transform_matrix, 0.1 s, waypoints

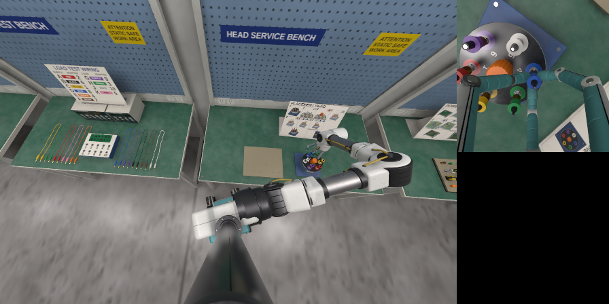R 244 -708 131, 0 0 -100, 96 -27 0, 9, tips 0 -10 198, 11 7 199, -9 5 199. Base. Camera 27 -30 1179, 35 -9 -93, -26 -96 -1
matrix: 0.273 0.962 -0.004 0.244 0.962 -0.274 -0.002 -0.708 -0.002 -0.003 -1.000 0.131; gripper: 0.009; thumb: 0.000 -0.010 0.198; index: 0.011 0.007 0.199; middle: -0.009 0.005 0.199
base: 0.000 0.000 0.000

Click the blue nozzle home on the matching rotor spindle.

matrix: 0.273 0.962 0.003 0.245 0.962 -0.273 -0.001 -0.707 0.000 0.003 -1.000 0.132; gripper: 0.013; thumb: 0.000 -0.013 0.198; index: 0.013 0.008 0.199; middle: -0.011 0.006 0.199
base: 0.001 0.000 0.001
